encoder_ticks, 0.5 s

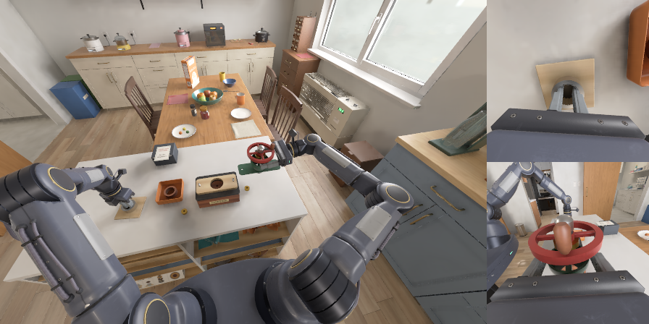R joints 64 70 82 84 -12 70 -85, 504 -193 221, 3 98 -21, 100 -3 0, 79. L joints 15 47 -17 75 -8 50 -40, 525 425 25, -1 0 -100, -33 -94 0, 17. Torso joints 507. Base. Camera 52 -18 721, 66 -15 -73, -22 -98 0
2778,2847,2977,3007,1916,2846,1081,79,2216,2588,1856,2906,1961,2616,1589,17,507,0,0,2048

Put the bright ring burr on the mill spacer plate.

2779,2847,2979,3008,1919,2847,1081,60,2165,2523,1834,2920,1967,2673,1593,20,508,0,0,2048
